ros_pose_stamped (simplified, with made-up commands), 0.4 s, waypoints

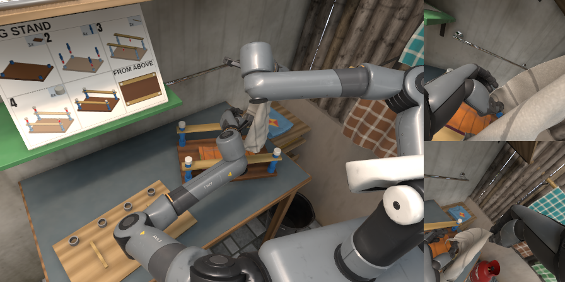R 566 -83 1241, 8 -20 -98, 56 -80 21, 0, tips 15 42 124, 24 52 125, 6 51 125, -13 48 120. L 640 -53 1083, 40 -82 -41, -90 -44 0, 36, tips 17 -21 124, 26 -73 124, 6 -73 125, -15 -73 121. Base. Camera -51 303 1730, 66 -23 -71, -27 -96 7
right_pose: {position: {x: 0.5659, y: -0.0834, z: 1.2407}, orientation: {x: 0.950, y: 0.295, z: 0.008, w: 0.106}}
right_gripper: {position: 0.0000}
right_thumb: {thumb_x: 0.0149, thumb_y: 0.0422, thumb_z: 0.1237}
right_index: {index_x: 0.0239, index_y: 0.0516, index_z: 0.1253}
right_middle: {middle_x: 0.0056, middle_y: 0.0511, middle_z: 0.1252}
right_ring: {ring_x: -0.0126, ring_y: 0.0476, ring_z: 0.1205}
left_pose: {position: {x: 0.6401, y: -0.0526, z: 1.0829}, orientation: {x: 0.714, y: -0.444, z: 0.460, w: 0.286}}
left_gripper: {position: 0.0356}
left_thumb: {thumb_x: 0.0170, thumb_y: -0.0210, thumb_z: 0.1239}
left_index: {index_x: 0.0259, index_y: -0.0731, index_z: 0.1244}
left_middle: {middle_x: 0.0056, middle_y: -0.0730, middle_z: 0.1250}
left_ring: {ring_x: -0.0150, ring_y: -0.0734, ring_z: 0.1208}
base: {forward: 0.0000, left: 0.0000, turn_left: 0.000}

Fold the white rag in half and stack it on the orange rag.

right_pose: {position: {x: 0.5649, y: -0.0827, z: 1.2406}, orientation: {x: 0.949, y: 0.295, z: 0.009, w: 0.106}}
right_thumb: {thumb_x: 0.0216, thumb_y: 0.0743, thumb_z: 0.1079}
right_index: {index_x: 0.0218, index_y: 0.0303, index_z: 0.1151}
right_middle: {middle_x: 0.0056, middle_y: 0.0415, middle_z: 0.1194}
right_ring: {ring_x: -0.0121, ring_y: 0.0475, ring_z: 0.1205}
left_thumb: {thumb_x: 0.0171, thumb_y: -0.0206, thumb_z: 0.1239}
left_index: {index_x: 0.0258, index_y: -0.0724, index_z: 0.1243}
left_middle: {middle_x: 0.0056, middle_y: -0.0723, middle_z: 0.1242}
left_ring: {ring_x: -0.0153, ring_y: -0.0732, ring_z: 0.1208}
